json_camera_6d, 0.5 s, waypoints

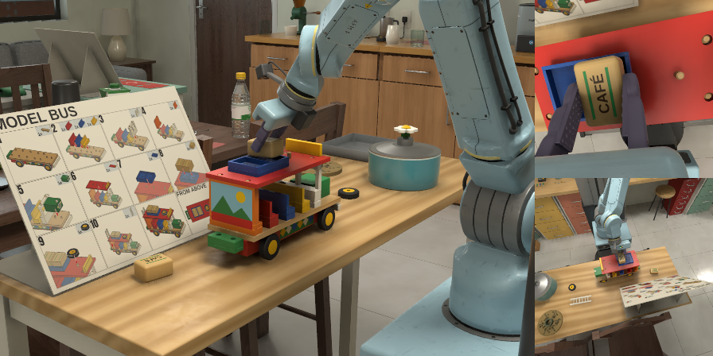R 8 -68 1263, -43 73 54, 59 -23 77, 37. Camera 485, 0 -96 -28
{"arm": {"position": [0.008, -0.068, 1.263], "rotation": [-0.687, -0.648, 0.329, 0.589, -0.231, 0.775], "gripper": 0.037}}

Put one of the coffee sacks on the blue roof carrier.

{"arm": {"position": [0.008, -0.057, 1.266], "rotation": [-0.678, -0.652, 0.340, 0.601, -0.226, 0.766], "gripper": 0.027}}
